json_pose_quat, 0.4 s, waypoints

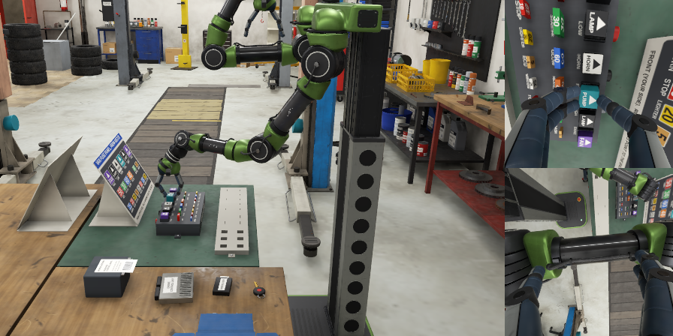R 258 -224 1500, 0 0 -100, 100 0 0, 126, tips 0 -75 146, 12 74 147, -12 74 147. L 635 -31 876, 0 5 -100, 100 0 0, 22, tips 0 20 145, 12 -20 146, -12 -20 146. Base. Camera 358 1816 1647, -3 -94 -33, -100 2 2
{"right": {"position": [0.258, -0.224, 1.500], "rotation": [0.001, -0.707, -0.707, 0.001], "gripper": 0.126, "thumb": [0.000, -0.075, 0.146], "index": [0.012, 0.074, 0.147], "middle": [-0.012, 0.074, 0.147]}, "left": {"position": [0.635, -0.031, 0.876], "rotation": [0.017, -0.708, -0.705, -0.019], "gripper": 0.022, "thumb": [0.000, 0.020, 0.145], "index": [0.012, -0.020, 0.146], "middle": [-0.012, -0.020, 0.146]}, "base": [0.000, 0.000, 0.000]}

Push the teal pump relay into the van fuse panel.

{"right": {"position": [0.257, -0.224, 1.500]}, "left": {"position": [0.635, -0.031, 0.856], "gripper": 0.007, "thumb": [0.000, 0.002, 0.138], "index": [0.012, -0.004, 0.140], "middle": [-0.012, -0.003, 0.140]}}
